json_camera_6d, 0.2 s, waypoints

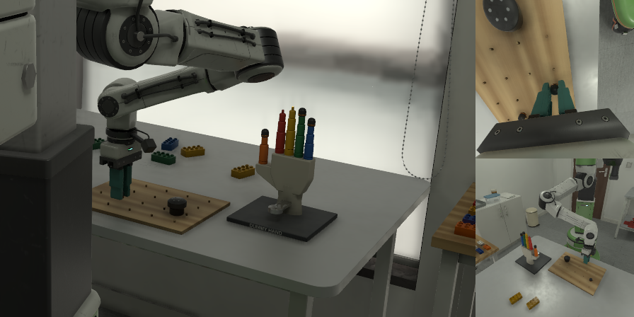R -268 77 1751, -7 95 30, -48 23 -85, 17. Base. Camera 651, 6 -95 -29
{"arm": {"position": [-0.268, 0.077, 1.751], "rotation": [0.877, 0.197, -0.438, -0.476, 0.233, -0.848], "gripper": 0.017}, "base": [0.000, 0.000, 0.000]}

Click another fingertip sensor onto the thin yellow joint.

{"arm": {"position": [-0.230, 0.047, 1.746], "rotation": [0.882, 0.194, -0.429, -0.467, 0.234, -0.853], "gripper": 0.000}, "base": [0.000, 0.000, 0.000]}
